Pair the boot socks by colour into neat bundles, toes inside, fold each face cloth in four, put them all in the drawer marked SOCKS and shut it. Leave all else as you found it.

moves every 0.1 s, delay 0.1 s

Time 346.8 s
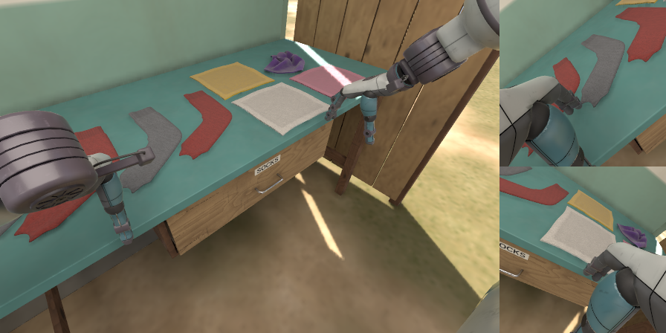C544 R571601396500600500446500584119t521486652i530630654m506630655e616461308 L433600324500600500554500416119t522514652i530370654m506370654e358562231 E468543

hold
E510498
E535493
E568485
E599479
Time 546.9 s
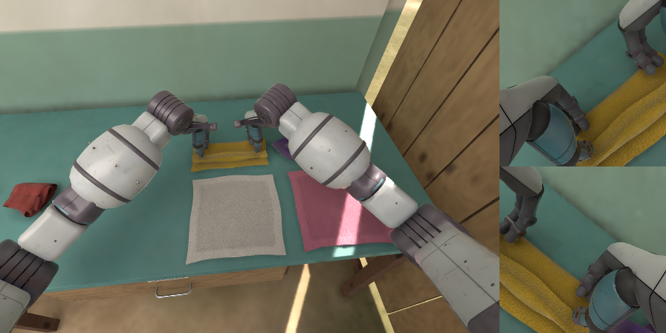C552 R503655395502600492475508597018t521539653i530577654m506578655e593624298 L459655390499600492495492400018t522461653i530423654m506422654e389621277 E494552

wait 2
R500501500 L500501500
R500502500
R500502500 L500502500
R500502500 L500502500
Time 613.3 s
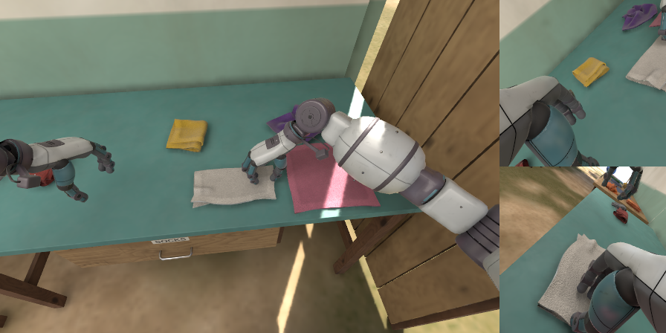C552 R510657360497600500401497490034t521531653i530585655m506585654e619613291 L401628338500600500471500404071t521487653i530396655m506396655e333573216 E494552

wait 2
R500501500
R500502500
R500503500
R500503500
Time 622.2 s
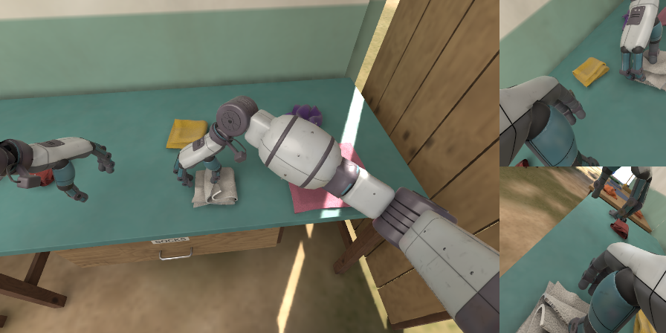C552 R462652355498600500401498490051t521522653i530593654m506594655e584620306 L401628338500600500471500404071t521487653i530396655m506396655e333573216 E494552

R500500500
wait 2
R497500500
R494500499
R489499499
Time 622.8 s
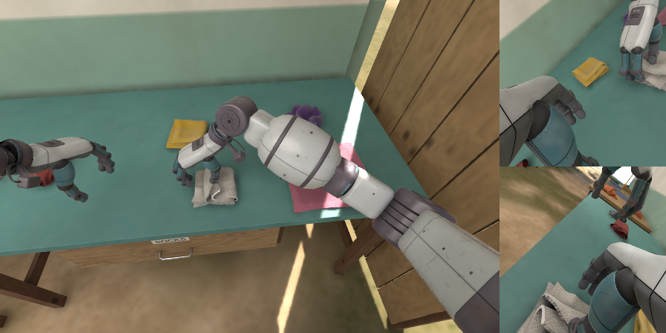C552 R461652355498600500401498490051t521522653i530593654m506594655e583620306 L401628338500600500471500404071t521487653i530396655m506396655e333573216 E494552

R486497499
R486495499
R487494499
R488492499
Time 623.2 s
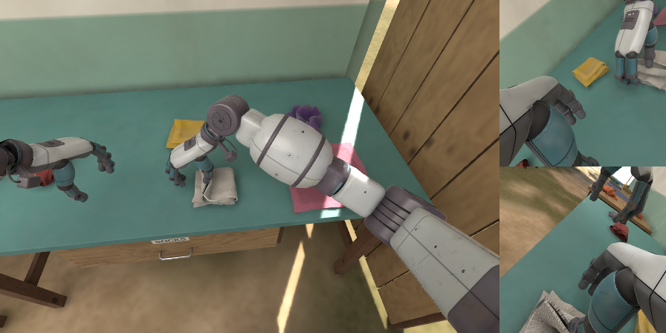C552 R456651354498600500401498490051t521522653i530593654m506594655e578620308 L401628338500600500471500404071t521487653i530396655m506396655e333573216 E494552

R489490498
R491488499
R493487499
R496486500
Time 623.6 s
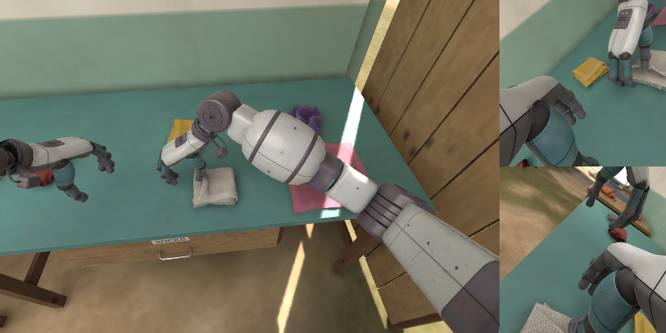C552 R451647354498600500401498490051t521522653i530593654m506594655e575618310 L401628338500600500471500404071t521487653i530396655m506396655e333573216 E494552

R499486500
R500486500
R500486500
R500485500
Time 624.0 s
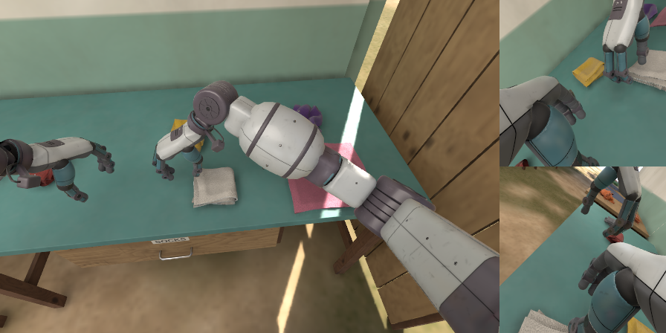C552 R451641354498600500401498490051t521522653i530593654m506594655e574616312 L401628338500600500471500404071t521487653i530396655m506396655e333573216 E494552

R500485500
R500487500
R500489500
R500491500
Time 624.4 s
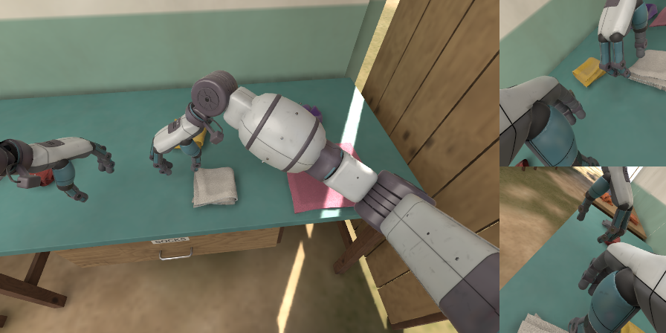C552 R451635354498600500401498490051t521522653i530593654m506594655e574615313 L401628338500600500471500404071t521487653i530396655m506396655e333573216 E494552

R499494500
R499497500
R500499500
hold
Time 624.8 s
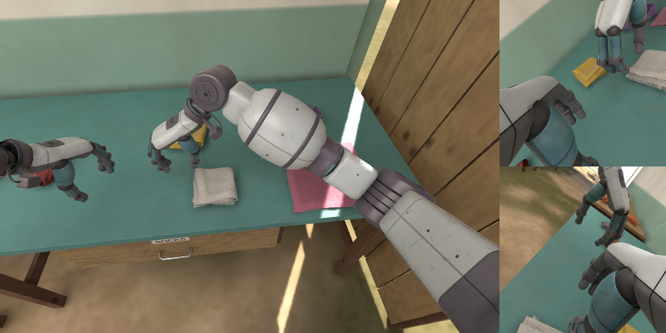C552 R451632354498600500401498490051t521522653i530593654m506594655e574614314 L401628338500600500471500404071t521487653i530396655m506396655e333573216 E494552

hold
Re497503498
Re489513492
Re482522486
Re478524483
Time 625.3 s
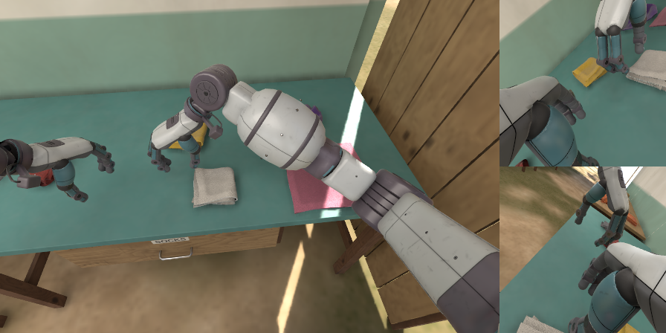C552 R451632354497600500401497490051t521522653i530593654m506594655e570619311 L401628338500600500471500404071t521487653i530396655m506396655e333573216 E494552

Re476522482
Re480517486
L500501500
hold
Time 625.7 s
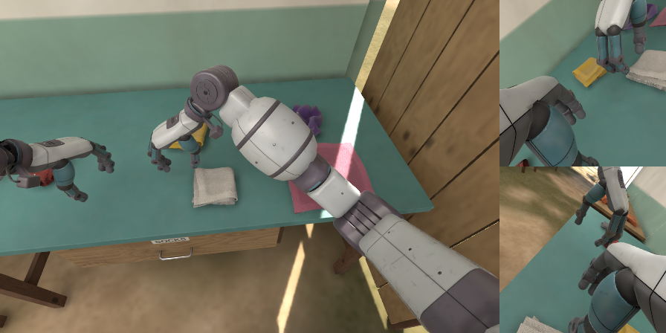C552 R451632354497600499401497490051t521522653i530593654m506594655e563626305 L401628338500600500471500404071t521487653i530396655m506396655e333573216 E494552

hold
hold
hold
R508499502500502500500t500503500i500499501m500497500 L503499501t500497500i500502500m500503500
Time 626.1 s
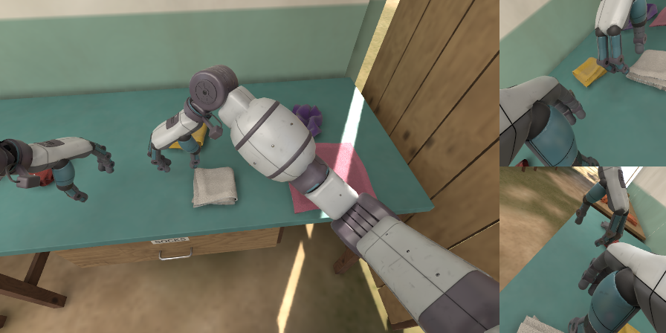C552 R451632354497600500401497490051t521522653i530593654m506594655e563625305 L401628338500600500471500404071t521487653i530396655m506396655e333573216 E494552

R518497505500505500500t500505500i500495501m500495500 L507499503500499500500t500493500i500506500m500506500
R531495508500510500500t500505500m500495500 L514498505t500490500i500509500m500509500
R539493511500513500500t500505500i500494500m500495500 L519497506500498500500t500489500i500511500m500510500
R543493512499514499500t500504500i500494500m500495500 L522497507500498500500t500490500i500511500m500511500
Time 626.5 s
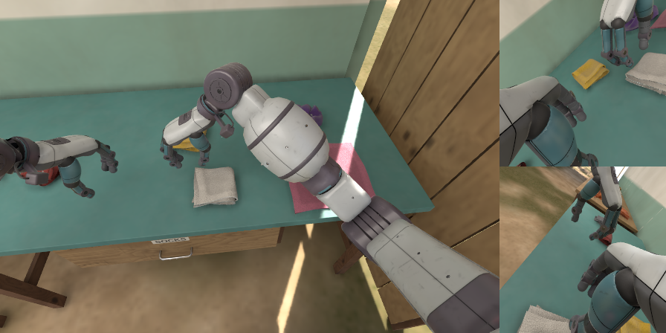C552 R462630357498600500400498503041t522528653i530588655m506588655e572626303 L406627340500600500473500404053t521478653i530405655m506405655e335580219 E494552

R542493512499514499500t500501500i500498500m500499500 L522497508500498500500t500491500i500511500m500510500
R541495512500514499500t500505499i500495499m500498499e527502488 L522498508t500497500i500505500m500505500
R541495512500514499500t500501500i500499500m500499500e526502487 L523498508500498500500t500498500i500504500m500504500
R540495511500514499500t500502500i500497500 L525498509t500501500i500501500m500501500
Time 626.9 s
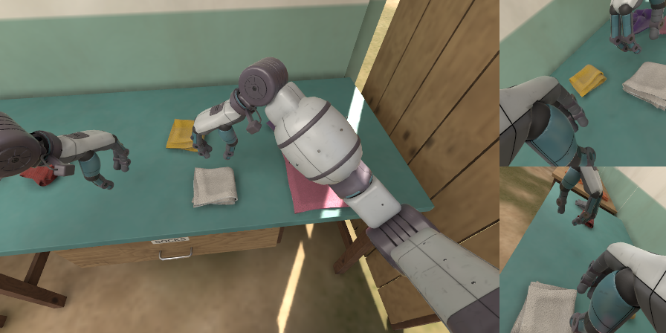C552 R478628362498600500402499521034t522531653i530584655m506585654e582627300 L414626343500600500475500403037t521471653i530414655m506414655e339587225 E494552

R540496511500514499500t500506499i500496499m500498500 L526499509500498500500t500496499i500505499m500502499
R539496512500514500500t500501500i500501500m500499500 L526499510t500499500i500501500m500501500
R538497512500514500500 L527499510500498500500t500498500i500501500
R538498511500514499500 L528499510t500495499i500503499m500502499
